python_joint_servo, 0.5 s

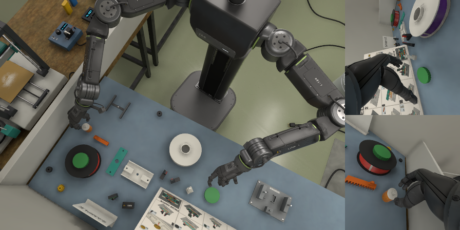R joints 97 32 -122 65 70 -40 62, 710 -261 76, 6 -2 -100, 98 -19 6, 30, tips 13 18 104, 20 60 105, 5 60 105, -8 34 55, -18 33 50. L joints 69 78 -78 112 56 -39 -15, 550 352 117, 46 38 -80, -63 78 0, 81, tips 13 11 103, 20 -89 104, 6 -90 105, -8 -33 56, -18 -33 50. Torso joints 771. Base. Camera 691 207 1027, -25 -18 -95, -61 79 1
right.servo_j([1.700, 0.559, -2.138, 1.130, 1.226, -0.702, 1.082])
right.gripper.move(0.030)
right.move_thumb(0.013, 0.018, 0.104)
right.move_index(0.020, 0.060, 0.105)
right.move_middle(0.005, 0.060, 0.105)
right.move_ring(-0.008, 0.034, 0.055)
right.move_little(-0.018, 0.033, 0.050)
left.servo_j([1.211, 1.364, -1.370, 1.961, 0.975, -0.675, -0.264])
left.gripper.move(0.081)
left.move_thumb(0.013, 0.011, 0.103)
left.move_index(0.020, -0.089, 0.104)
left.move_middle(0.006, -0.090, 0.105)
left.move_ring(-0.008, -0.033, 0.056)
left.move_little(-0.018, -0.033, 0.050)
torso.move(0.771)
base.move(0.000, 0.000, 0.000)

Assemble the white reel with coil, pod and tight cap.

right.servo_j([1.620, 0.491, -2.096, 0.959, 1.380, -0.703, 0.906])
right.gripper.move(0.027)
right.move_thumb(0.013, 0.020, 0.104)
right.move_index(0.020, 0.059, 0.105)
right.move_middle(0.005, 0.059, 0.105)
right.move_ring(-0.009, 0.034, 0.054)
right.move_little(-0.018, 0.032, 0.050)
left.servo_j([1.211, 1.366, -1.370, 1.962, 0.975, -0.673, -0.264])
left.move_middle(0.005, -0.089, 0.105)
left.move_ring(-0.008, -0.034, 0.055)
left.move_little(-0.017, -0.032, 0.050)
